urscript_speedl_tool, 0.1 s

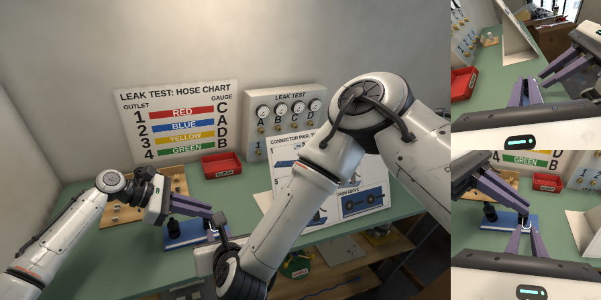R -24 505 340, -19 63 75, 97 1 23, 24. L -52 475 392, 85 51 14, 16 0 -99, 12. Base. Camera 558, 0 56 83, 100 0 0

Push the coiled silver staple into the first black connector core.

speedl(in_tool([0.000, 0.000, 0.000, 0.00, 0.00, 0.00]), a=5) # right
rq_move(218) # right
speedl(in_tool([0.000, 0.000, 0.000, 0.00, 0.00, 0.00]), a=5) # left
rq_move(238) # left
set_base([0.000, 0.000, 0.00])
